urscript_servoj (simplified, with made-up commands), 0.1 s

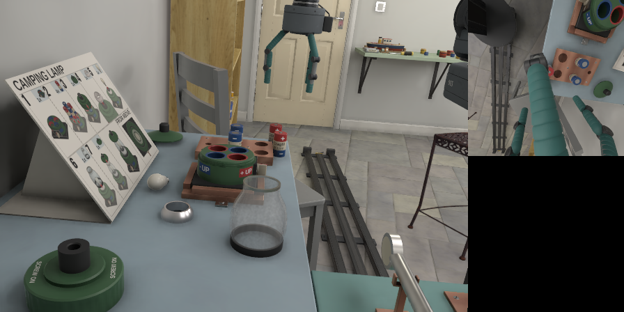R joints -46 89 41 84 -16 64 153, 485 -181 190, 2 0 -100, 57 82 2, 128. Torso joints 864. Camera 590 985 406, 3 -94 -34, -100 -6 7
servoj([-0.7952, 1.5564, 0.7180, 1.4626, -0.2778, 1.1098, 2.6672])
rq_move(0)
set_torso([0.864])

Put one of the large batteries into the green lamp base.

rq_move(80)
